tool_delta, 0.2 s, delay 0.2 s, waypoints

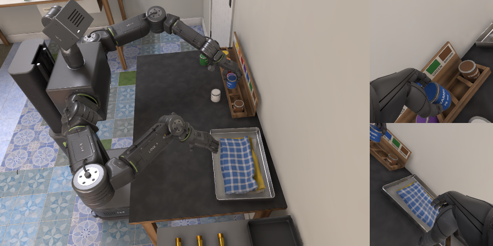R 24 847 541, 5 100 0, 100 -5 8, 72, tips 13 -3 104, 17 82 105, 3 82 105, -11 82 102, -23 82 89. L 179 889 951, 8 100 -1, -99 8 10, 39, tips 13 -14 104, 18 -67 105, 3 -65 105, -11 -59 103, -23 -61 92. Base. Camera 998, -4 79 62, 100 5 0

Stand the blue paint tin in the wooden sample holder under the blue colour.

R500500500501500500501t500499500i500501500m500500500r500500500l500500500 L479490534501500499486t501479495i500512498m501507498r500500500l500500500 B500500500
